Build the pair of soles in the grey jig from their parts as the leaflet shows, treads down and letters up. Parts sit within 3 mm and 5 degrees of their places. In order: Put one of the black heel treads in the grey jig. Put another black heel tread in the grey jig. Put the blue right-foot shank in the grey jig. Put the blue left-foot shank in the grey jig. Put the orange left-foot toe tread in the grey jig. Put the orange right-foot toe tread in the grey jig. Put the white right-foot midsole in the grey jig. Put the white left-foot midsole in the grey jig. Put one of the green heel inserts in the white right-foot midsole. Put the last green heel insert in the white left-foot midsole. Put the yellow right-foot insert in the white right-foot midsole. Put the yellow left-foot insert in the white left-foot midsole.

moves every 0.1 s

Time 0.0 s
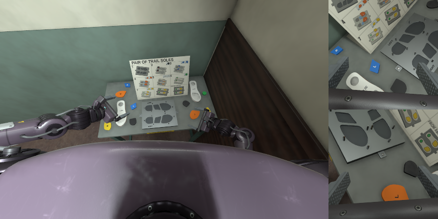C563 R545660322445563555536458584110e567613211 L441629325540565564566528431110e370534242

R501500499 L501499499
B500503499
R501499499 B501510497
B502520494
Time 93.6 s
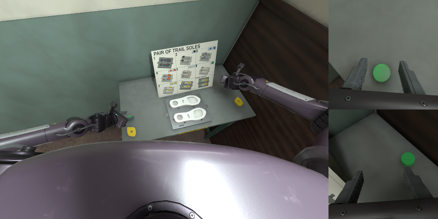C563 R610645386530568567591500459065e619564273 L446654321536577553582501443050e370556247

R534499514500527499500
R534499514500527499500
R533503514500527499500
R531507513501525500500
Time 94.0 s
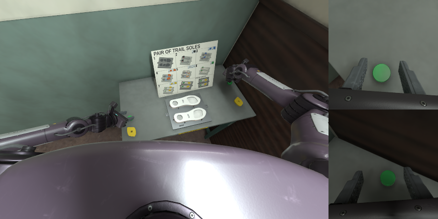C563 R625646393555567550567500426065e608570285 L446654321536577553582501443050e370556247

R520513507500517500500
R509516501500508499500
R502513499
R501509498
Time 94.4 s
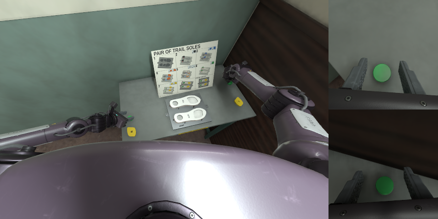C563 R629653395561567543558500418065e598574292 L446654321536577553582500443050e370556247

hold
R500501499
hold
hold
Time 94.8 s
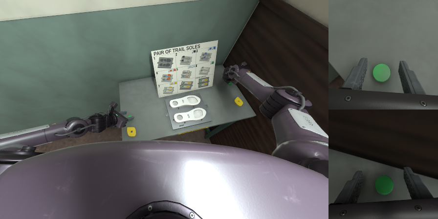C563 R629654395561567543558500419065e597575292 L446654321536577552582500443050e370556247

hold
hold
R500498498 L499499499
R499498498
hold
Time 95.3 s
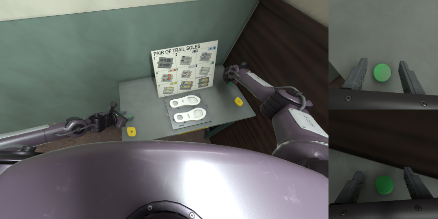C563 R629653395561567543558500419065e597574292 L445654321536577552582500443050e370556247

hold
hold
R500499498500500500486 L500506499499500500500
L500513499
L500514498
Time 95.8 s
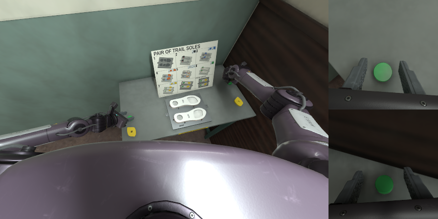C563 R629653395561567543558499419065e597574292 L445657321536578552582500443050e370558247

L500511498
L501507499
L500505499
hold
